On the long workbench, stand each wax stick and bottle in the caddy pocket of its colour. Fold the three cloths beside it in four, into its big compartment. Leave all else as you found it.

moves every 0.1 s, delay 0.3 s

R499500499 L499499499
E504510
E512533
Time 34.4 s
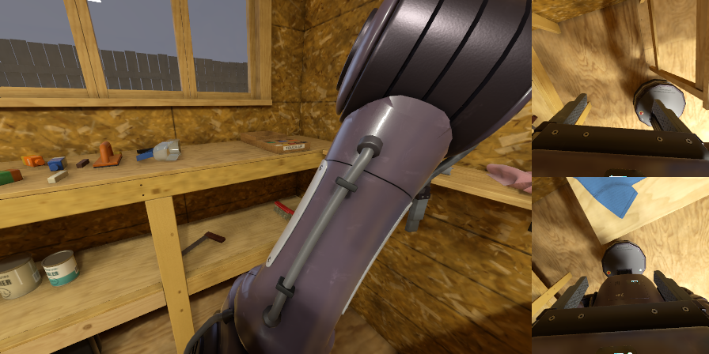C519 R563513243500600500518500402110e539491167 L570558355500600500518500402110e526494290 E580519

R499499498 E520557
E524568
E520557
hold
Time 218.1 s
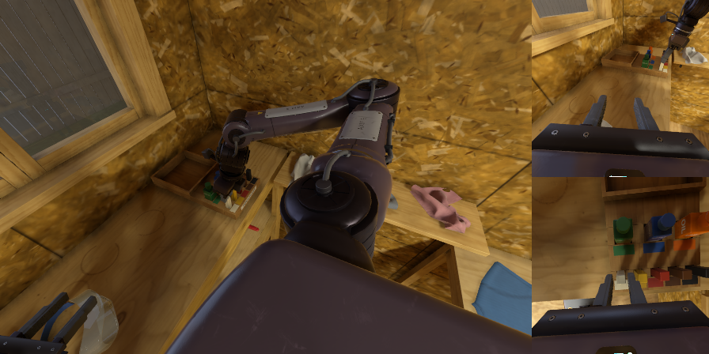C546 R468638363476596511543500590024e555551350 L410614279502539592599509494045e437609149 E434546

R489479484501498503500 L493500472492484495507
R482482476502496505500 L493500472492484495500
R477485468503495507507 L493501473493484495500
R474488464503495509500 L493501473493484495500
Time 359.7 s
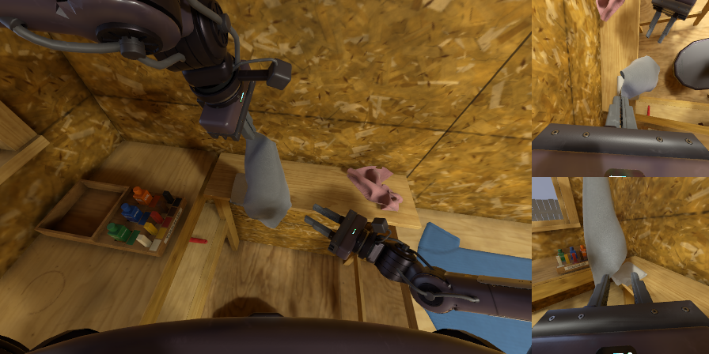C551 R530625320422509562562501578035e629563252 L493568333523591535477540411002e411494273 E500552

R497499500 L499499498500502500500
R497498501501499500500 L498500498501504500500
R496498502501498500500 L497500498501506500500
R494498504500498500500 L498499497500508500500
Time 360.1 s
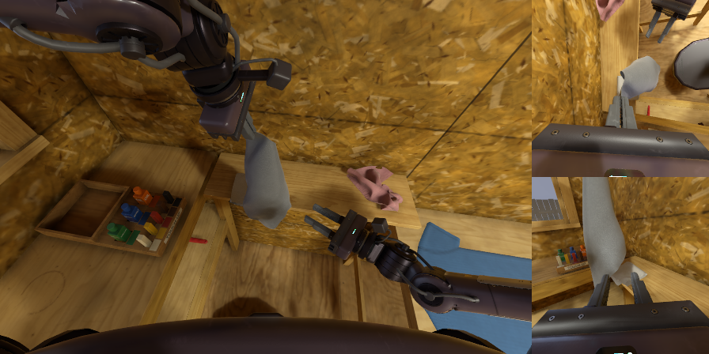C551 R530625320422509562562501578035e629563252 L493568333523591535476540412002e411494273 E500552

R493497505500498500500 L498499497500509500500
R493497506501497501500 L497500497500511499500
R493497507501496501500 L497500496500514499500
R491496508500495501500 L496499495500516500500e493504497
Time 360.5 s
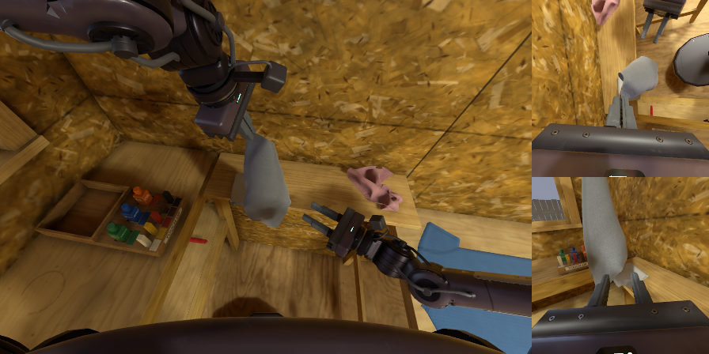C551 R529625322420508560560500580035e629564253 L493568333526591533468540414002e409495273 E500552

R490496509500495501500 L496499495500517500500e494503497
R490496509501496501500 L497499495500518500500
R490495509501496501500 L496499495500518500500
R491496508501496500500 L497499495500516500500
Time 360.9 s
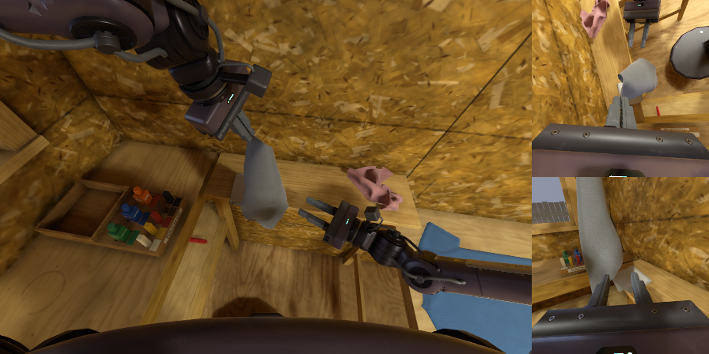C551 R526623325417506555555501583035e628565256 L492568332532591527451540422002e405497272 E500552

R491496507501496500500 L497500495500514500500
R493497506500496501500 L497500495500513500500
R494498504500497501500 L497499496500511500500
R496498503501498500500 L498499497500508500500e498505505
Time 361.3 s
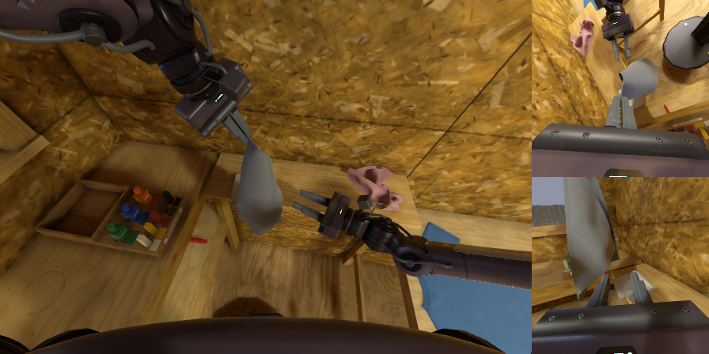C551 R522622330413505550550500587035e626566261 L491568330538591517433540438002e402499271 E500552

R496498502 L498499497500507500500
R497498502500499500500 L498500497500505500500
R498498501 L498500498500502500500
L499499498500501500500
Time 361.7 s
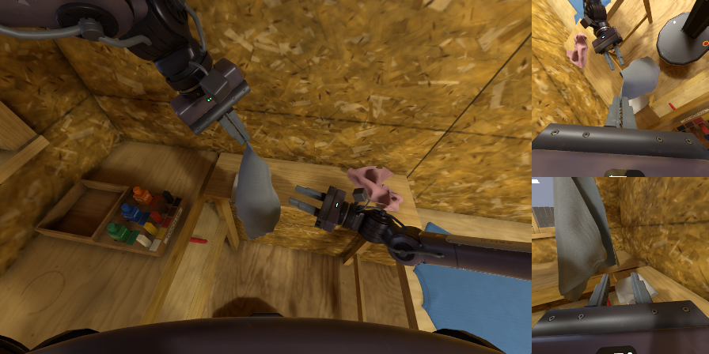C551 R520621333411504546546500589035e625567264 L491568329541591511423540450002e401500272 E500552

hold
hold
hold
hold
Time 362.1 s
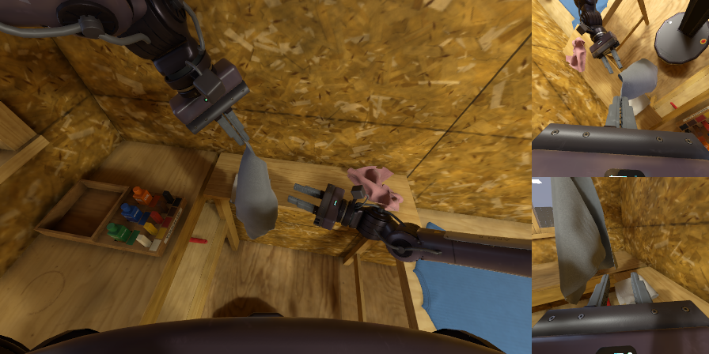C551 R519621333411504545545500589035e625567265 L490568329541591508421540454002e401500272 E500552

hold
hold
hold
hold
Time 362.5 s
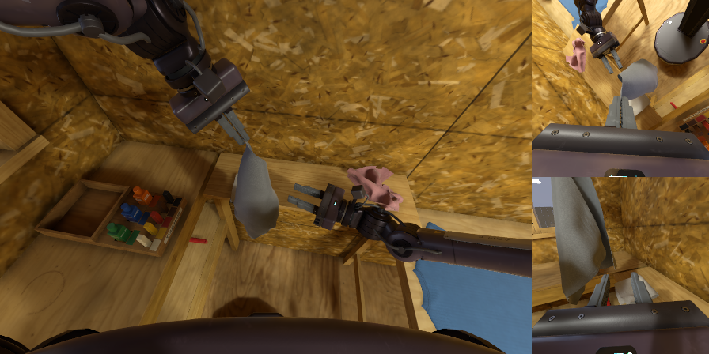C551 R519621333411504545545500589035e625567265 L490568329541591508421540454002e401500272 E500552

hold
hold
hold
hold
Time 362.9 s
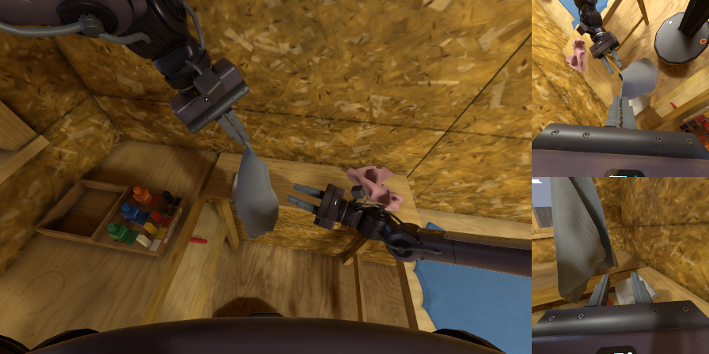C551 R519621333411504545545500589035e625567265 L490568329541591508421540454002e401500272 E500552

hold
hold
hold
hold
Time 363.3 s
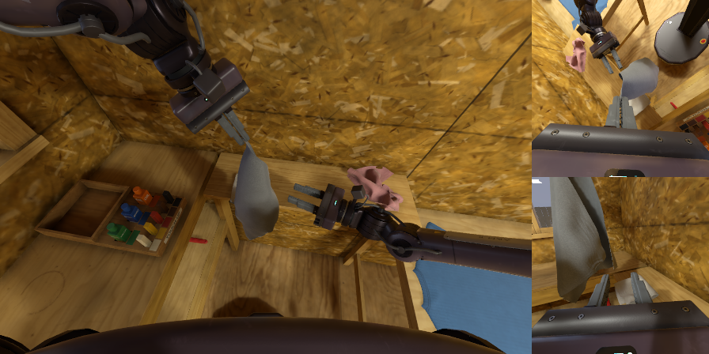C551 R519621333411504545545500589035e625567265 L490568329541591508421540454002e401500272 E500552

hold
hold
hold
hold
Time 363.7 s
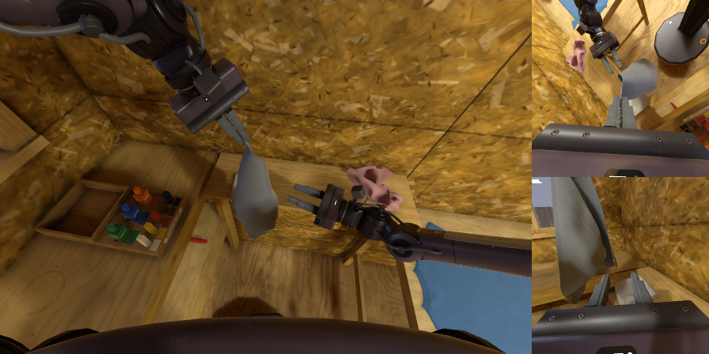C551 R519621333411504545545500589035e625567265 L490568329541591508421540454002e401500272 E500552

hold
hold
hold
hold
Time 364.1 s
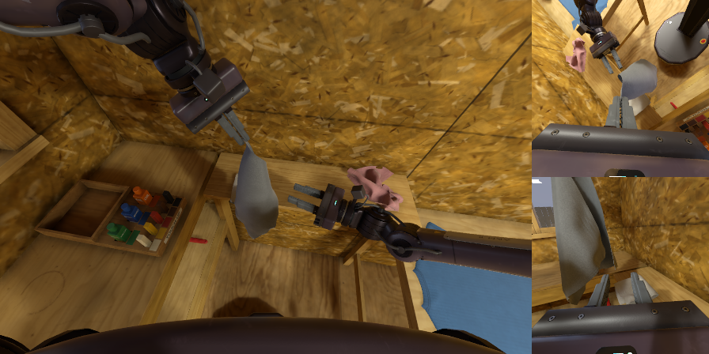C551 R519621333411504545545500589035e625567265 L490568329541591508421540454002e401500272 E500552

hold
hold
hold
hold
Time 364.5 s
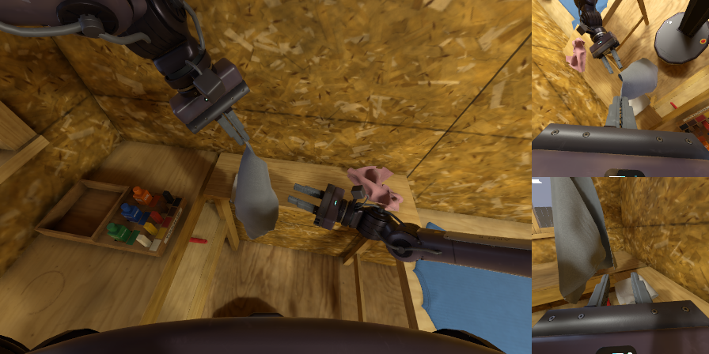C551 R519621333411504545545500589035e625567265 L490568329541591508421540454002e401500272 E500552

hold
R497500499500500500482
R495500500
R491500501
R487500502
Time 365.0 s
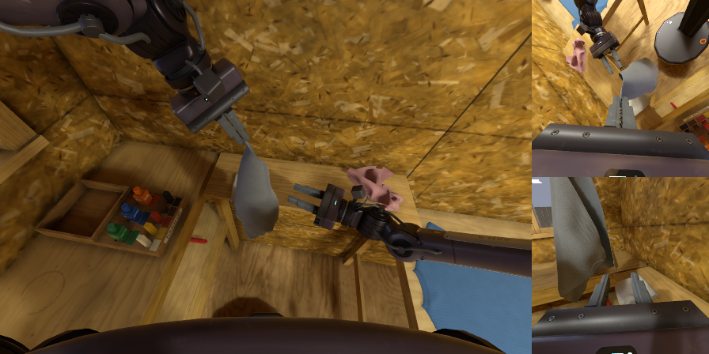C551 R519621333411504545545500589035e625567265 L490568329541591508421540454002e401500272 E500552

R483500503
R480501504500500499500e490504517
R478501505
R479501505
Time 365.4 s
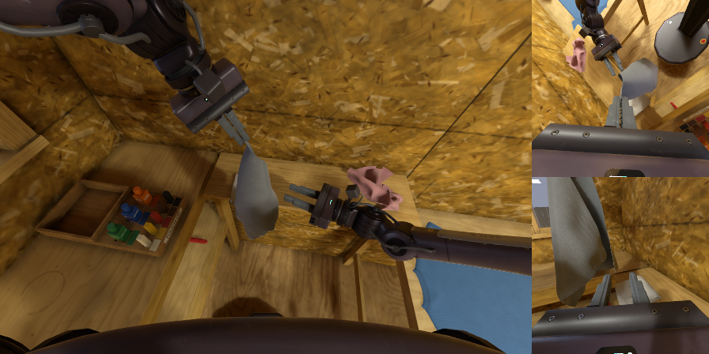C551 R515621334411503545545500589023e623568267 L490568329541591508421540454002e401500272 E500552

R482501504
R486500503500500499500
R491500501
R495500500
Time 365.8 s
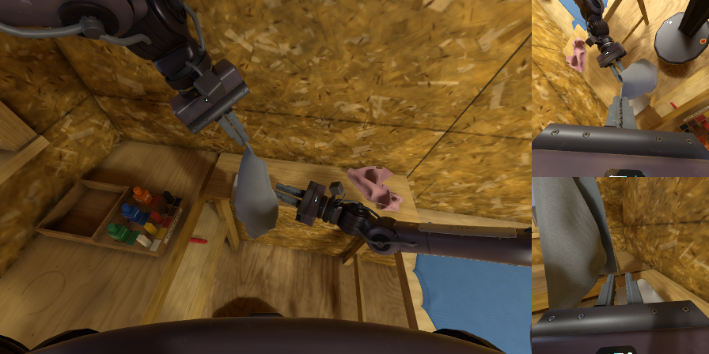C551 R506622337411504545545500589017e619571274 L490568329541591508421540454002e401500272 E500552

hold
hold
hold
hold
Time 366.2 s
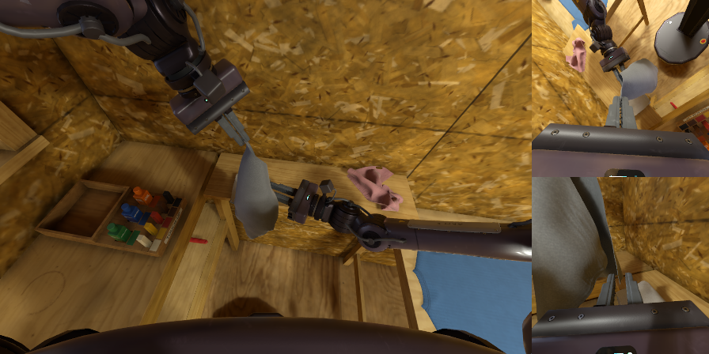C551 R502622338411505545545500589017e617573276 L490568328541591508421540454002e401500272 E500552

hold
hold
hold
hold
hold
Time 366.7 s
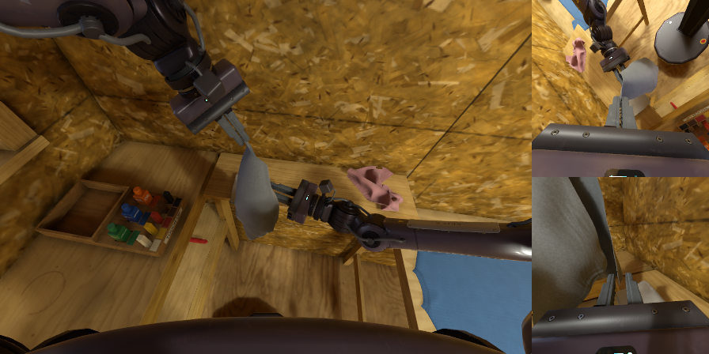C551 R502623338411505545545500589017e616573276 L490568329541591508421540454002e401500272 E500552

hold
hold
hold
hold
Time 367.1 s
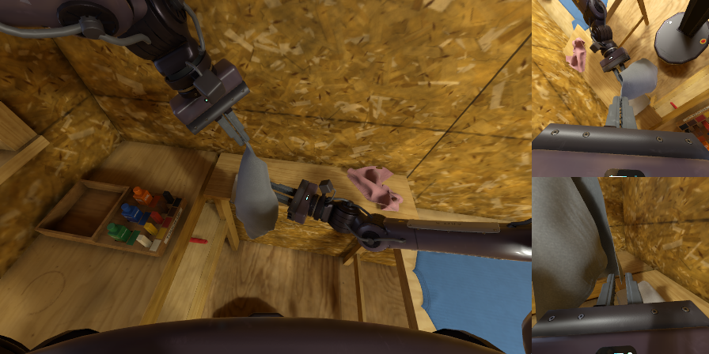C551 R502623338411505545545500589017e616573276 L490568329541591508421540454002e401500272 E500552

hold
R500499499500500500483
hold
hold
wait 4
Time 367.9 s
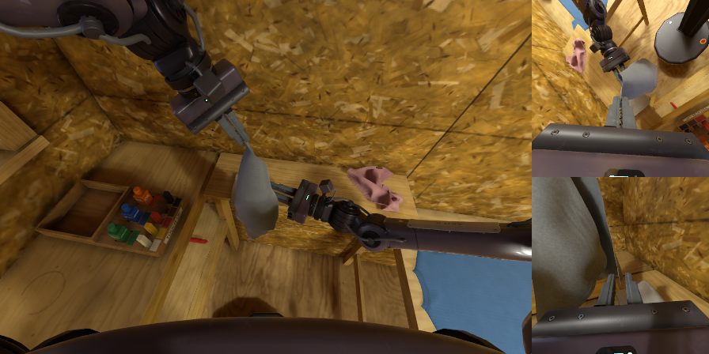C551 R502622338411505545545500589009e616573276 L490568329541591508421540454002e401500272 E500552

hold
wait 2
B498500496
B492498483
B484495466
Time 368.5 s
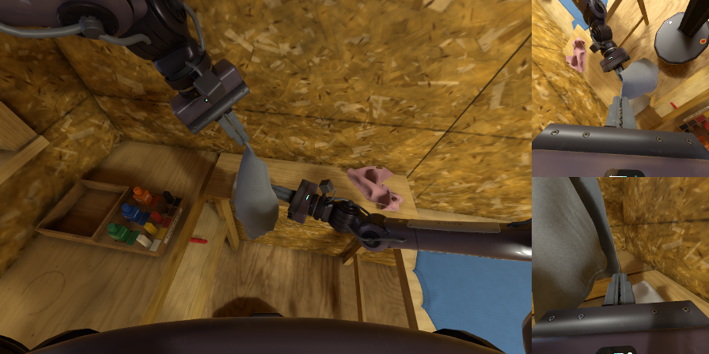C551 R502622338411505545545500589002e616573276 L490568329541591508421540454002e401500272 E500552

B477493452
B474492445
B475493447
B479494457
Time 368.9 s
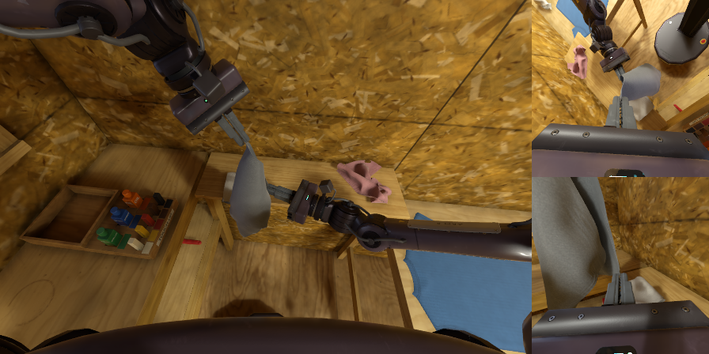C552 R502623337411505544545500590002e617573278 L491568328542591508421540454002e401500269 E500552

B487496474
hold
hold
hold
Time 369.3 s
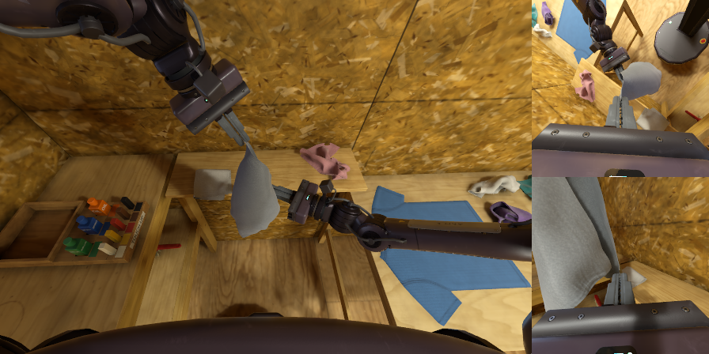C551 R502622339411504545545500590002e614573280 L490568329540591509420540454002e398501274 E500552

hold
hold
hold
R502499496500500500500
